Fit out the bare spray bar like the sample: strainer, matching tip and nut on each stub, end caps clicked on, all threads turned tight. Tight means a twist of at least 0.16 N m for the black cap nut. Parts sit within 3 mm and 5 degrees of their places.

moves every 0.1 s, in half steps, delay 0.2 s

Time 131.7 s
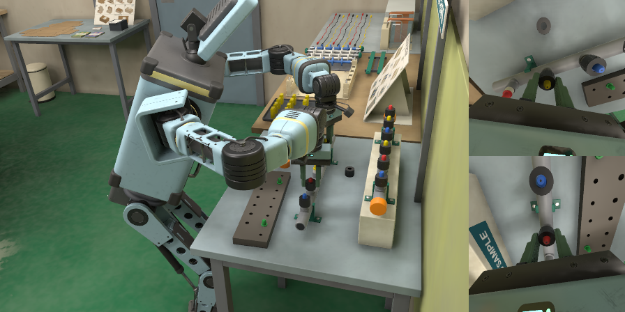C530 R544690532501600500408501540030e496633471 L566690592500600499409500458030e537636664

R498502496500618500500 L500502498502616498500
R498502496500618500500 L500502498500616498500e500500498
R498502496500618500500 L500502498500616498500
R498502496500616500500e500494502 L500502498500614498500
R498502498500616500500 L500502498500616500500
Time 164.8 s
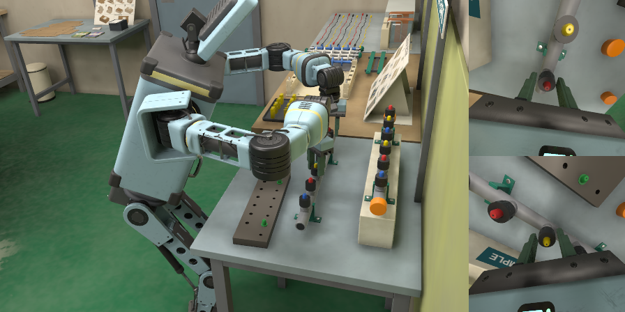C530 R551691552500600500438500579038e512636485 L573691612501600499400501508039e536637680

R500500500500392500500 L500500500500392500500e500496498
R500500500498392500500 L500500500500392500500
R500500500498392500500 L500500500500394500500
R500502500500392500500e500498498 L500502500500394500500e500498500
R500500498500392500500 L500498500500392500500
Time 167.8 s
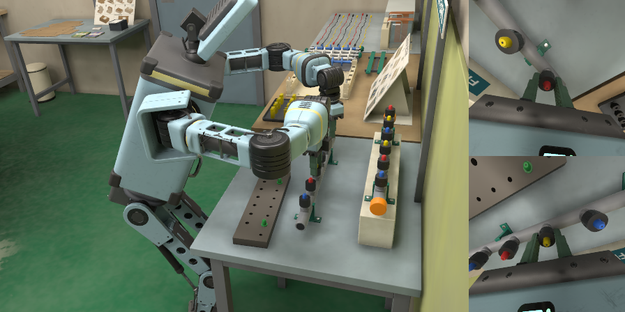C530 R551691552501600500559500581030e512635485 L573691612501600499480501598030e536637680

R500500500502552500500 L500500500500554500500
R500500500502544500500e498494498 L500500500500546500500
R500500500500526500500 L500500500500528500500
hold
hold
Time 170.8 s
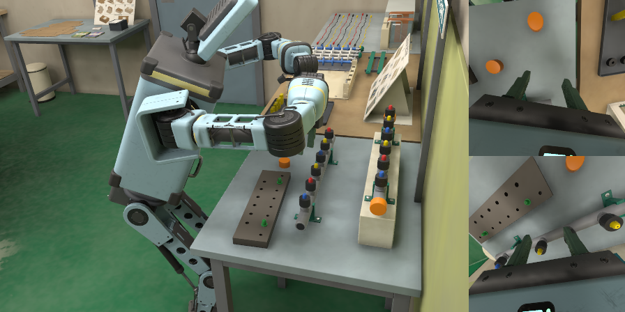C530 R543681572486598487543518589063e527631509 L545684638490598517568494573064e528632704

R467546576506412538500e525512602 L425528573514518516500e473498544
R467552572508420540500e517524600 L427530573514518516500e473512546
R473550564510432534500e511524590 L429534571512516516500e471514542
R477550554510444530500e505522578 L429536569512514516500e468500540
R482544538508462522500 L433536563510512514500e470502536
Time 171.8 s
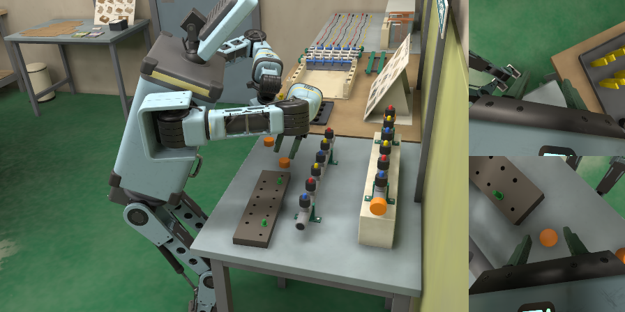C530 R530703601462587467435501576063e533640545 L509702674476587542586499551064e513636725

hold
hold
R500516500
R500532500
R500536500
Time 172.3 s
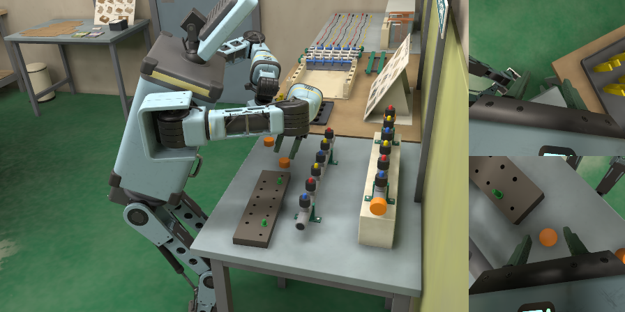C530 R530704601462587468435500576063e533641546 L508703675475587543586500550064e513636725

R500530502
R500522500
R500514500
hold
hold
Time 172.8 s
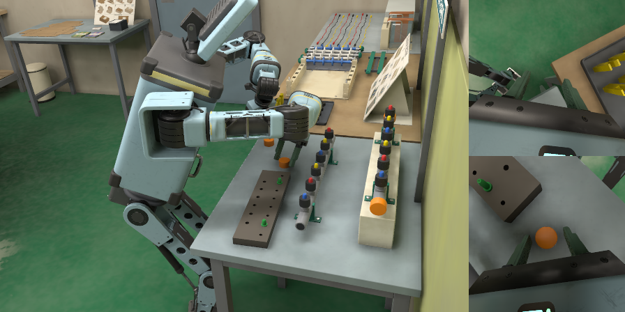C530 R530711601462587468435500576063e532645546 L508703675475587543586500550064e513636725

R500500500500500500464
hold
hold
hold
hold
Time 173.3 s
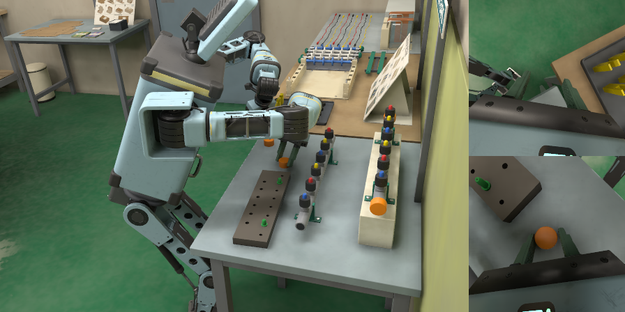C530 R530711601462587468435500576040e532645547 L508703674475587543586500550064e513636725

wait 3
R496472498502500498500
R490444494506500496500 L502500496
R480432472514498494500 L510498476
R469434446522494492500 L519496450
R471444424526494490500 L529494424
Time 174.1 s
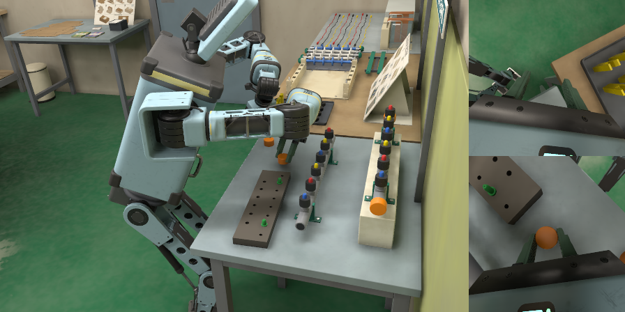C530 R528704600465589471435499576039e533639539 L509703674475587543586500551064e515636723

R477456412528494490500 L533494412e561494415
R481468406530492488500 L533496412
R483476404532492486500 L531500418
R487484406532492484500e418500353 L523506436
R489488408532490484500e400506359 L515510456
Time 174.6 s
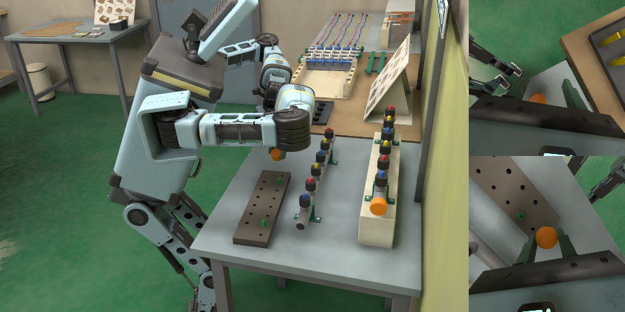C530 R522691578477597493429488569039e523633501 L517702652475587543586500550064e529636701

R491490410532490484500e384510373 L510506478
R491494410530492482500
R495496412530492480500
R495498412530492482500
R497500412530492482500
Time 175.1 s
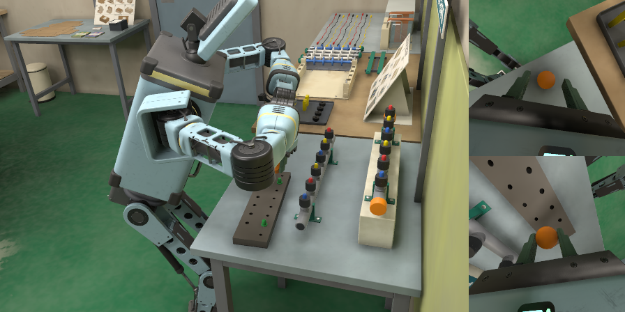C530 R519688553493597522420481558039e489637467 L520703644475587543586500551064e532637695

R499500412530492480500
R499502410528492478500
R499502408528492476500
R499506406530492476500
R501508404528492476500e410500509
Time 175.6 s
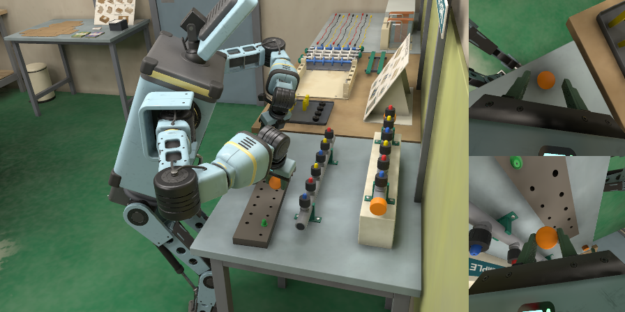C530 R518688529509587549413483546039e447638457 L520703644475587543586500550064e532637696

R505512402528494476500e436510511
R507514400528494476500e460512508
R511520400524494478500e484510502
R517526404522494478500
R527538420520496480500
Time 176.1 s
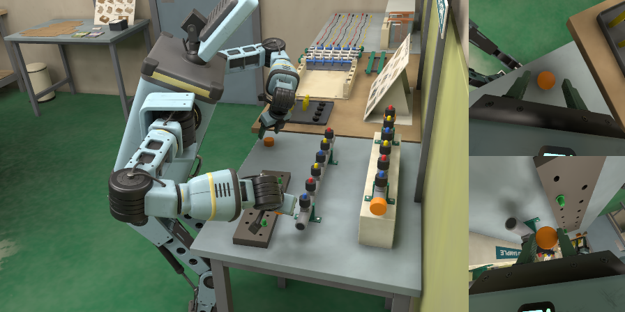C530 R519691502523567571408492537039e431640459 L520703644475587543586500550064e532637696

R533548440516498484500
R534538478510498488500
R528524508506498492500
R514512514
R504504506
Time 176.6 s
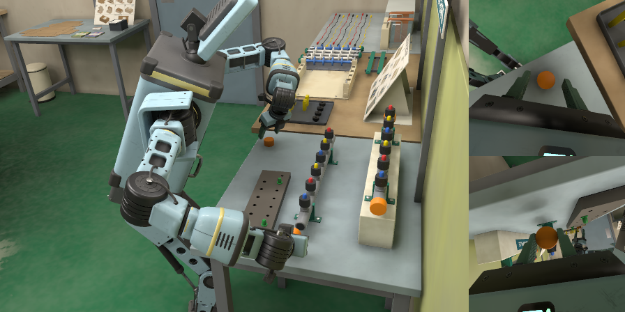C530 R527701487530550581406500534039e443641457 L520703644475587543586500550064e532637696

hold
hold
L500518502
L500534504
L500536504
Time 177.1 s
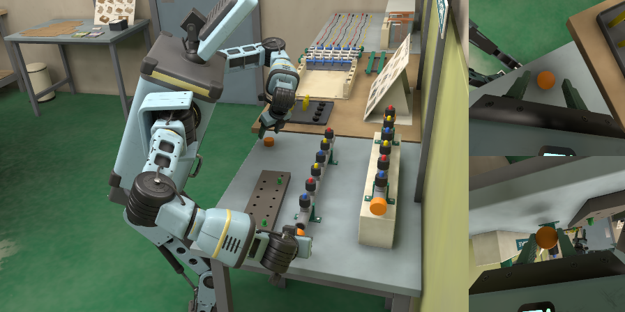C530 R528701488530550581406501534039e443641457 L520704644475587543586500550064e532638696

L500530502
L500522500
L500512500
L500506500
hold
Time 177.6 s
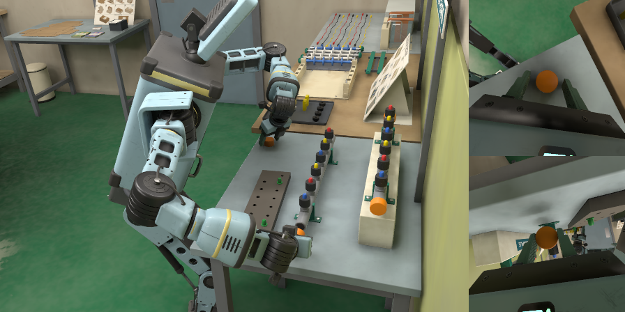C530 R528701488530550581406501534039e443641457 L520711645475587543586500550064e532642695

hold
L500500500500500500464
hold
hold
hold
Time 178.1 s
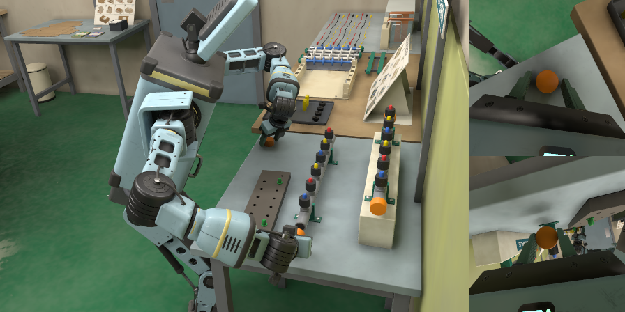C530 R528701488530550581406501534039e443641457 L520712645475587543586500550044e532643695

hold
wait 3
L506476500500482492500
L516454500500460482500e492464522
L532460500500432474500e486464534
L544478499500410470500e481478542
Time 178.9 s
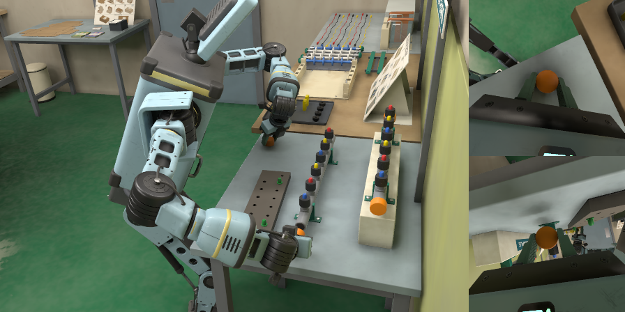C530 R528702488530550581406501534039e443641457 L521708645475588540581496559039e531639698

L550488499502396470500e479488544
L548494499502392474500e479492540
L546498497504392480500e480498536
L544498497504392486500e482500530
L542500497504390492500e482502528
